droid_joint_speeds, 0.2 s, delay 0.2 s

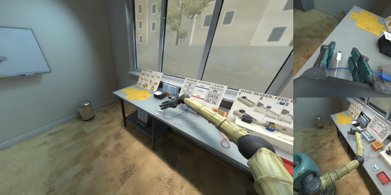R joints 80 13 99 60 117 49 -49, 961 209 78, 12 81 -57, 99 -15 0, 48. Torso joints 495. Base. Camera 134 36 621, 81 35 -48, 39 -92 0

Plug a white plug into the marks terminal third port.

[-0.12, -0.08, 0.02, -0.14, 0.02, 0.01, -0.20, 0.74, 0.001, 0.000, 0.000, 0.00]
